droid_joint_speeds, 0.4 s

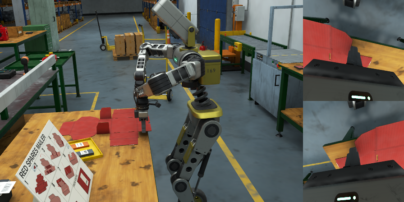R joints 91 53 -121 128 -109 67 -100, 312 -198 840, 0 -2 -100, 2 100 -2, 0. L joints 88 50 -116 126 71 -70 79, 319 182 840, 0 1 -100, 1 100 1, 0. Torso joints 422. Base. Camera 391 1756 1514, -7 -95 -31, -100 9 -3

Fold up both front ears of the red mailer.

[0.10, -0.16, 0.11, 0.04, 0.17, 0.10, 0.14, 1.00, 0.08, -0.16, 0.13, 0.05, 0.16, -0.13, 0.15, 1.00, 0.010, 0.000, 0.000, 0.000]
